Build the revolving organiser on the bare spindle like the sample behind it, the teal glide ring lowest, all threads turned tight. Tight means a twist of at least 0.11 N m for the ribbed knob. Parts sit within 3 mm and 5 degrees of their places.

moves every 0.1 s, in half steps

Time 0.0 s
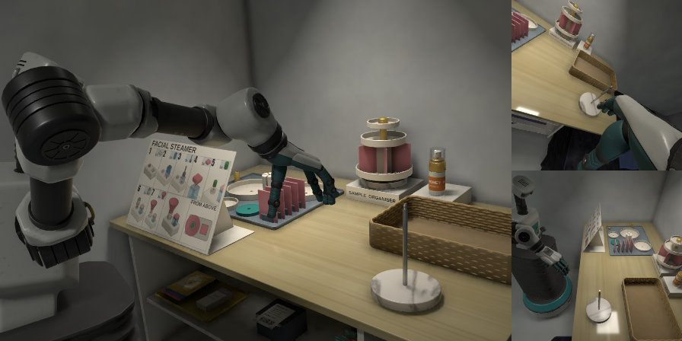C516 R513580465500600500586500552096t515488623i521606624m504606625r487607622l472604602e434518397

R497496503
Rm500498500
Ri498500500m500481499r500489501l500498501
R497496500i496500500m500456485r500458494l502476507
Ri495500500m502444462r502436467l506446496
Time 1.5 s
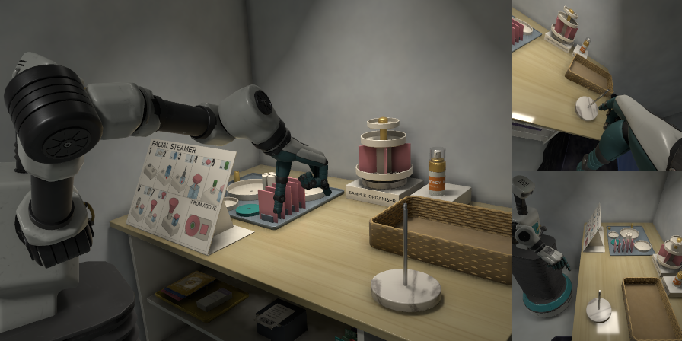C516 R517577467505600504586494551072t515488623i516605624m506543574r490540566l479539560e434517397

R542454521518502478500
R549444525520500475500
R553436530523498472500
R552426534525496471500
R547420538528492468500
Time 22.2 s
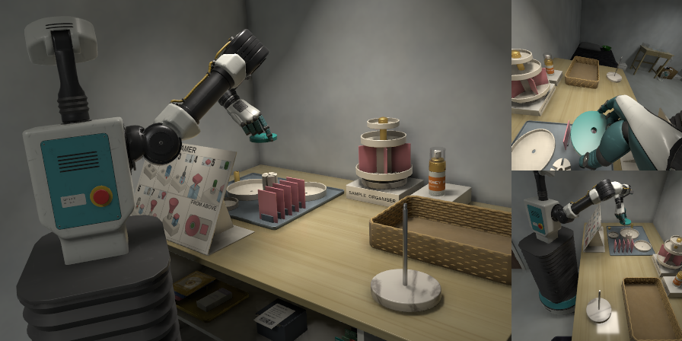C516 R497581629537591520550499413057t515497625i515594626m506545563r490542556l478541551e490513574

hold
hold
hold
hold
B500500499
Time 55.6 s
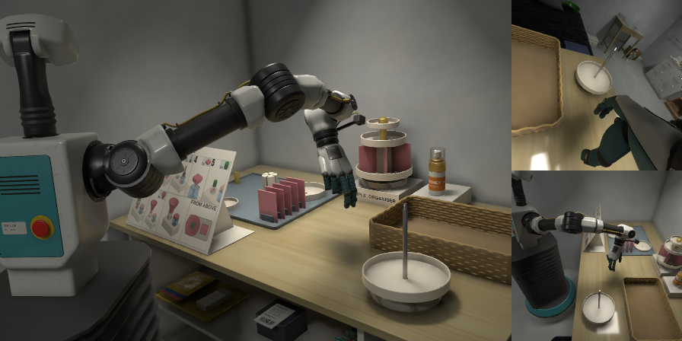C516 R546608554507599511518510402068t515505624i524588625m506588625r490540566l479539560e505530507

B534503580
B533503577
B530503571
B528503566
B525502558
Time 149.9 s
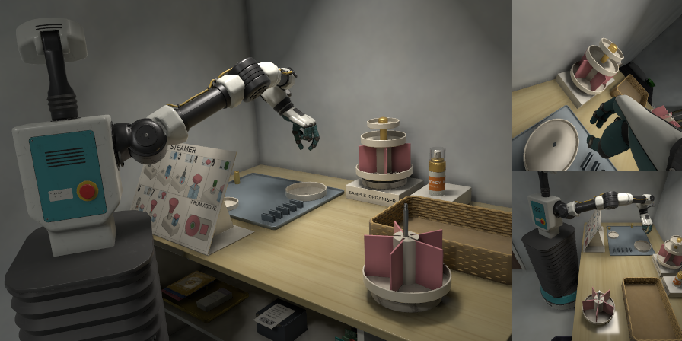C516 R533599653501600501592500461020t515529624i524564625m507564625r490540566l478539560e489531588

B506504522
B503502510
hold
hold
hold
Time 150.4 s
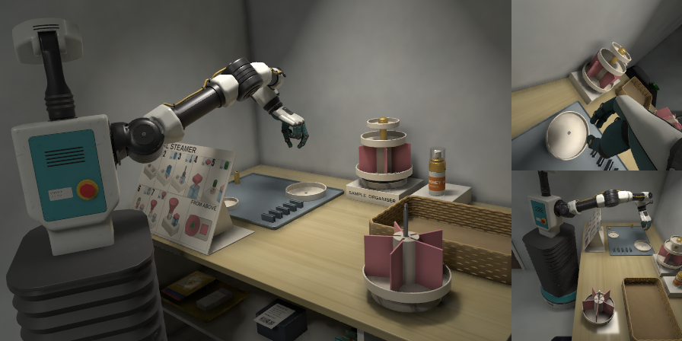C516 R524599663501600502594500466020t515529624i524564625m507564625r490540566l478539560e485531594

hold
hold
hold
hold
R489528497499488493500
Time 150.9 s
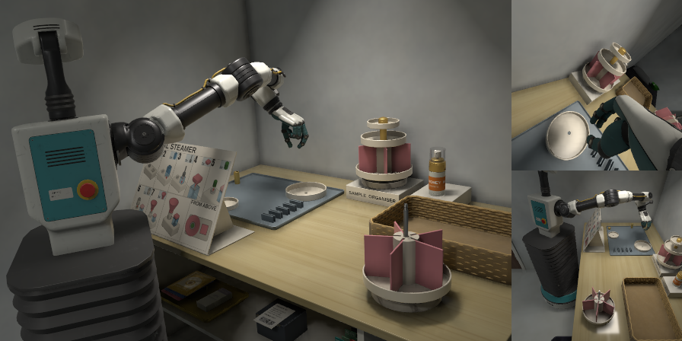C516 R524599663501600501594500466020t515529624i524564625m507564625r490540566l478539560e485531594

R479560495498478483500
R470582495496470479500
R468580495496470479500
R466580494496470479500
R463576491496470479500
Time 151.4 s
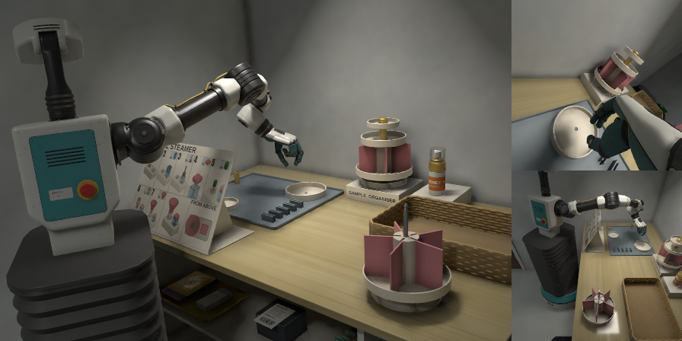C516 R519617663516599500598484488020t515529624i524564625m507564625r490540566l478539560e486535595

R461576488496470479500
R462568486498472480500
R473544489498482486500
hold
R497498497500498500500
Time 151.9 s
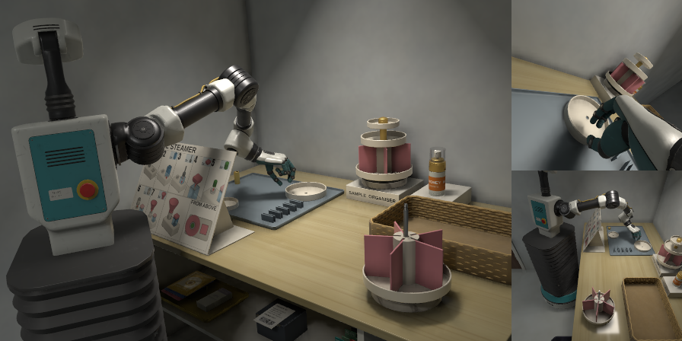C516 R512631661530595502595470506020t515529624i524564625m507564625r490540566l478539560e481536601

hold
hold
hold
hold
hold
hold
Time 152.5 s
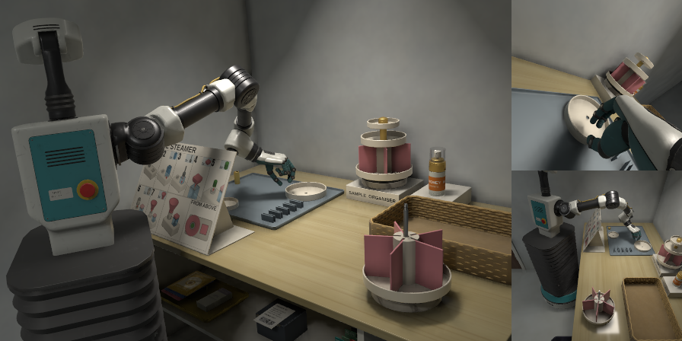C516 R512631661529596502595471507020t515529624i524564625m507564625r490540566l478539560e481537601

R501494499
hold
hold
hold
R499526496
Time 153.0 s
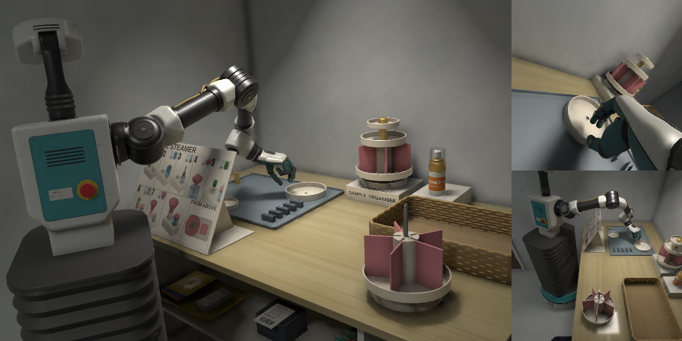C516 R513631661529596502595471507020t515529624i524564625m507564625r490540566l478539560e481537601

R500552494
R500556494499500499500
R499536499
R499516499
hold
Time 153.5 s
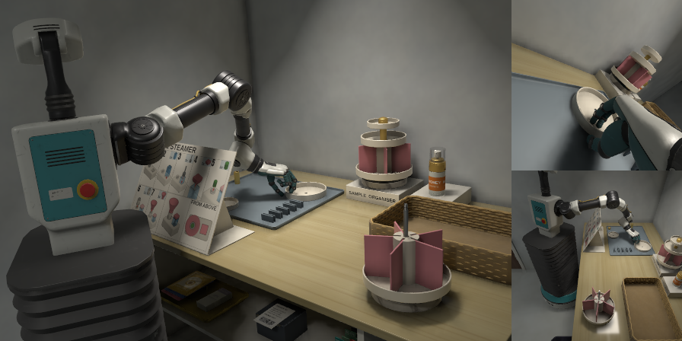C516 R513641661530596502595470507020t515530624i524564625m507564625r490540566l478539560e476540608

hold
hold
hold
Rt499504500i500495500m500496500
hold
Ri500494500m500496500
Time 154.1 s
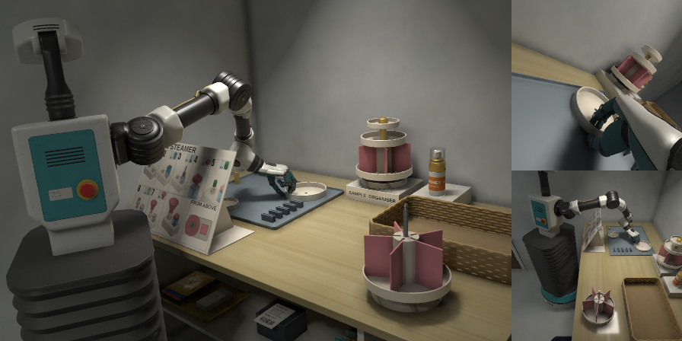C516 R513641661529596502595471507013t515533624i524560626m507561625r490540566l478539560e476540608

Rt500504500i500494500m500496500
Ri500494500m500496500
Rt500504500i500494499m500495500
Rt500504500i500495499m500495500
Rt500504500m500495500
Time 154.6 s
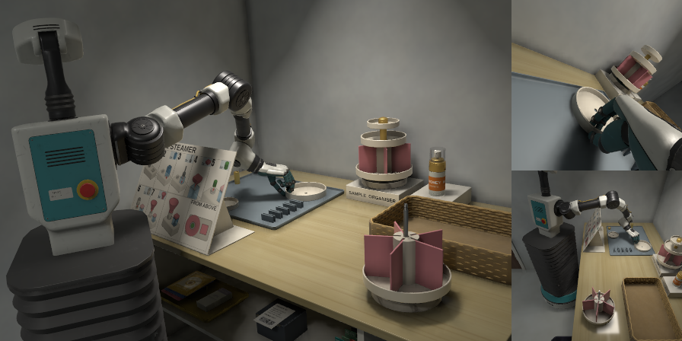C516 R513641661529596502595471507002t515537624i524553625m507554625r490540566l478539560e476540608

Rt501500500i499500500m499500500
Rt501506498i498497499m499499499r500500499l501500499
Rt501512495i498494497m499496497r500500497l501500497
Rt501516493i498491496m500493496
Rt502515495r500500497
Rr500500497l501500497
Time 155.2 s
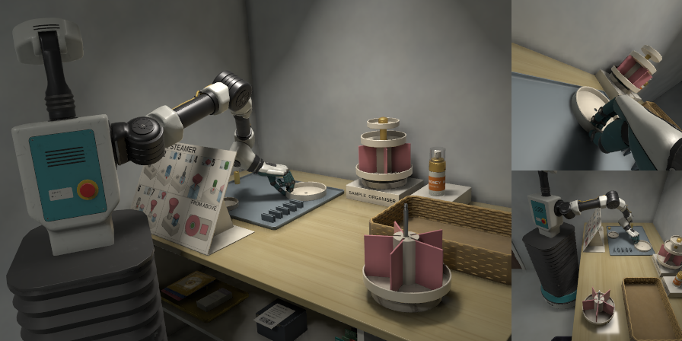C516 R513641661529596502595471507000t515540623i523552625m506553624r490540563l479539557e475540608

hold
Rt501514495r500500497
Rr500501497l500500498
Rl501499502
hold
Rr500500499
Rl501499502
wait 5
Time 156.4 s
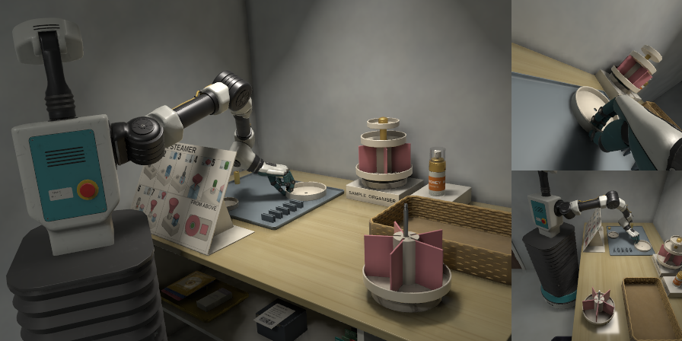C516 R513641661529596502595471507000t515540624i524552625m506553624r490541558l480537557e476540608

hold
R497470497
R497442497
R496416498502500496500
R494402500502502493500
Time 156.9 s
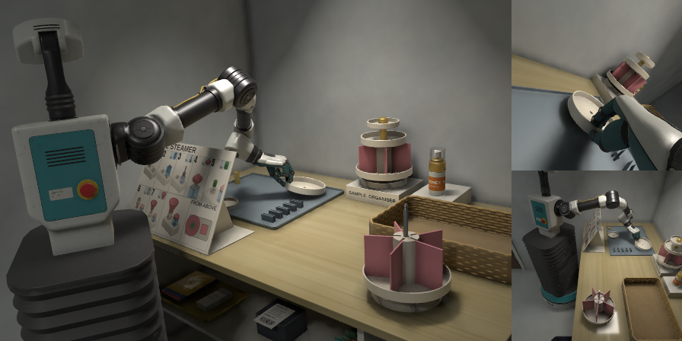C516 R513633661530595502595470507000t515540624i524553625m507554625r490541558l480537557e480537602

R489394503499502490500
R487392504499502487500
R484390504499500487500
R486390502502500487500
R486390500502500487500
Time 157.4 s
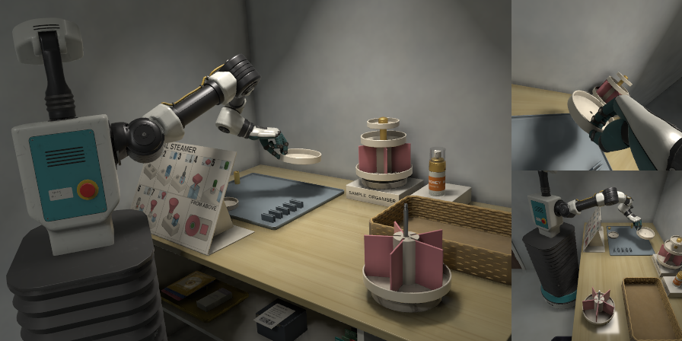C516 R510605662539592502592461506000t515540624i524552625m507554625r490541558l480537557e483529594

R486392497502502487500
R485392495502500487500
R485396495503500489500
R489430497
R496468498502500496500
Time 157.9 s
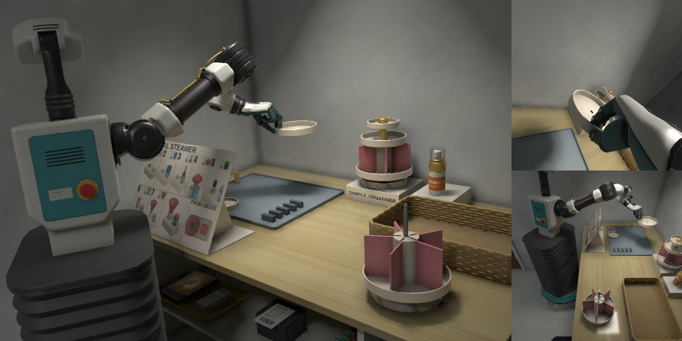C516 R507583662546589503589454505000t515540624i524552625m507554625r490541558l480537557e482520588

R499494499
hold
hold
hold
hold
